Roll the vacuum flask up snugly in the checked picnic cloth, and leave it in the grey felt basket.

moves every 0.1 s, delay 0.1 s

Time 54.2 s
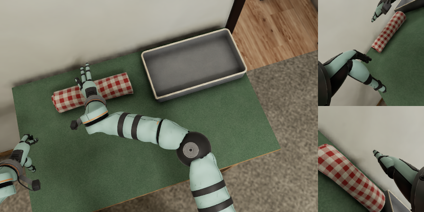C571 R444734341491594533474466590025t546588562i523621581m503629586e524688281 L403729285500600509507509401081t513508604i518415606m503413605e366678195

Rt519476515i497486513m500489510
Rt514451530i496478517m500478515
Rt488430539i496476515m500468516
Rt450423528i498483509m500474510
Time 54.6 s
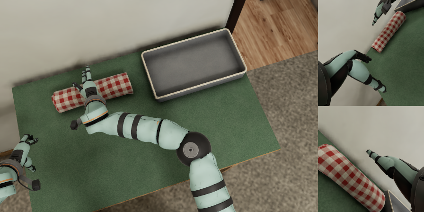C571 R444734341491594533474466590038t564557583i519602598m503613598e524688281 L403729285500600509507509401081t513508604i518415606m503413605e366678195

Rt452445514m500482505
Rt470469500m500492501
hold
R501499499t495495498
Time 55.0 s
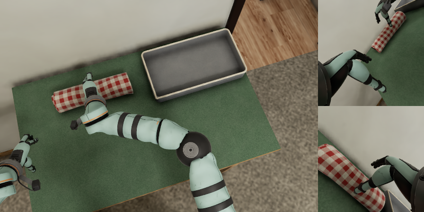C571 R444734341491594533474466590081t518492604i518589604m503590605e524688281 L403729285500600509507509401081t513508604i518415606m503413605e366678195

R499503501
R498508503
R497514506t498500500
R496519508
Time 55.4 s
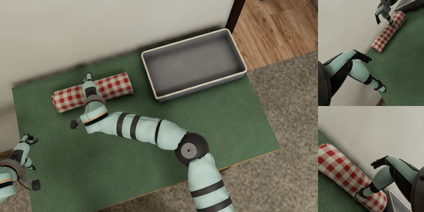C571 R443737342491594533474466590081t514489603i518589604m503589605e522691280 L403729285500600509507509401081t513508604i518415606m503413605e366678195

R497521507
R499521507
R499520507
R499519506
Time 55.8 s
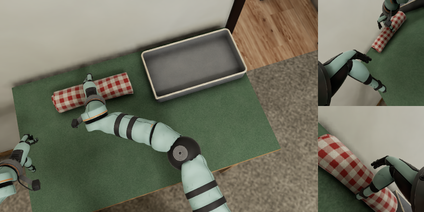C571 R441747346491594533474466590081t513489603i518589604m503589605e517699279 L403729286500600509507509401081t513508604i518415606m503413605e366678195

R500516504
R501510502
R501505501
hold
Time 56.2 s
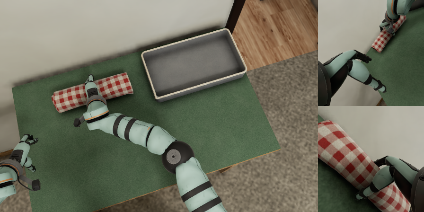C571 R440754349491594533474466590081t513489603i518589604m503589605e515703278 L403729286500600509507509401081t513508604i518415606m503413605e366678195

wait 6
R502498498
hold
hold
hold
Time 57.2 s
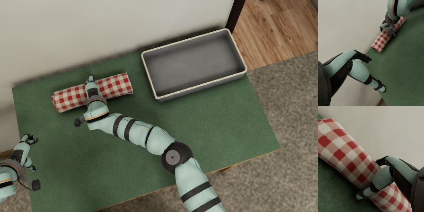C571 R440754349491594533474466590081t513489603i518589604m503589605e515703278 L403729286500600509507509401081t513508604i518415606m503413605e366678195

Rt500507501i500498500m500497500
Rt500510501i500495501m500494500
Rt500509501i500495501
Rt500507500i500493500m500494500
Rt500507500i500494500m500494500
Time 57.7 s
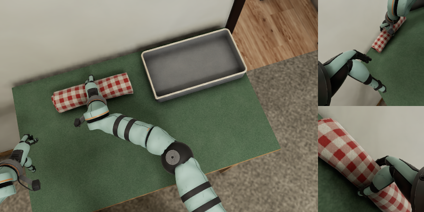C571 R440754349491594533474466590073t513499604i518584605m503584605e515703278 L403729286500600509507509401081t513508604i518415606m503413605e366678195

Rt500507500i500495500m500494500
Rt500503500i500493500m500494500
Ri500497500
Ri500497501m500499501
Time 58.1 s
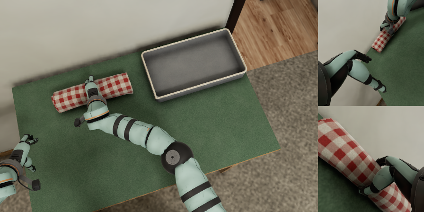C571 R440754349491594533474466590068t513500604i518581605m504581605e515703278 L403729286500600509507509401081t513508604i518415606m503413605e366678195

Rt500518500i500488501m500495500
Rt502534496i499477500m500489499
Rt503547489i499468497m500483498
R502496498
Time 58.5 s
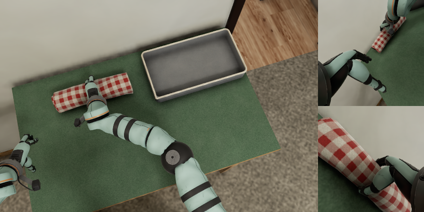C571 R440754349491594533474466590066t513502604i518580605m504580605e515703278 L403729286500600509507509401081t513508604i518415606m503413605e366678195

R502491498i499468497
R502484498t503547488m500482498e499491500
R502471496e502483501
R504459494e506478502
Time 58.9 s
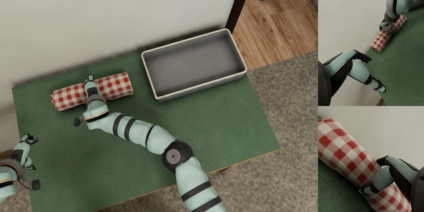C571 R440750349491594533474466590065t513502604i517580605m503581605e516698278 L403729286500600509507509401081t513508604i518415606m503413605e366678195

R509453495e511476503
R517454498t504548487i500466496m501480498e517476505
R532466506498500500500e528481508
R547480515497499499500e537488510
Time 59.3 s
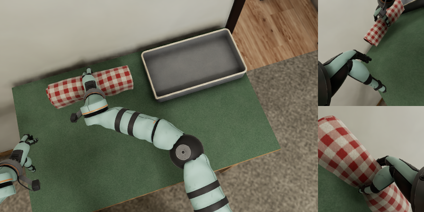C571 R445732348490594533474466590065t513503604i518580605m504581605e526688281 L403729285500600509507509401081t513508604i518415606m503413605e366678195

R555490519497499499500e542494509
R558495519497500499500t504548486m499480497e542498506
R558497518497500499500e540499503
R558497519497499499500
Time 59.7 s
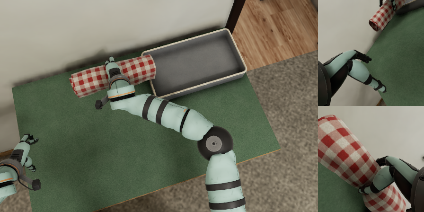C571 R468729357492595529473470591065t513502604i518580605m504581605e545685284 L404729286500600509507509401081t513508604i518415606m503413605e366677195

R558498519497499499500t504548486
R557498520497500499500i499465496m500478498
R557498520497500499500t504549485i499464495m500478497
R557497520497499499500
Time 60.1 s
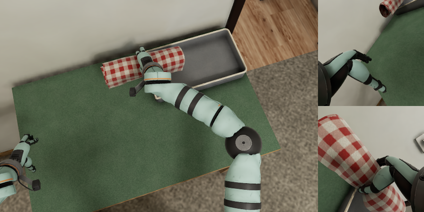C571 R493730366492597524471475592065t513503604i518580605m503581605e561686283 L404729286500600509507509401081t513508604i518415606m503413605e366678195

R557498519497499499500e518505497
R556498519498500499500
R551497517498500499500
R544498514
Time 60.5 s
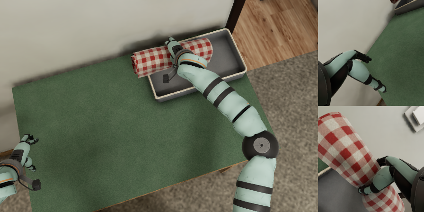C571 R518730375493598520470479593065t514502604i518579605m503580605e569689282 L404728286500600509507509401081t513508604i518415606m503413605e366677195

R532497510499500499500
R520498506499500499500
R509497501
hold
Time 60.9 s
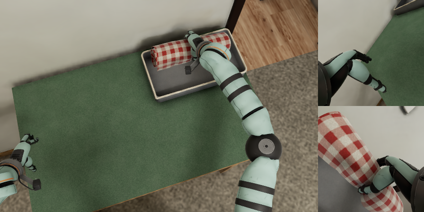C571 R531730380494598518469481593065t514502604i518579605m503580605e570691282 L404729286499600509507509401081t513508604i518415606m503413605e366677195

R500495498
hold
R499496497
hold
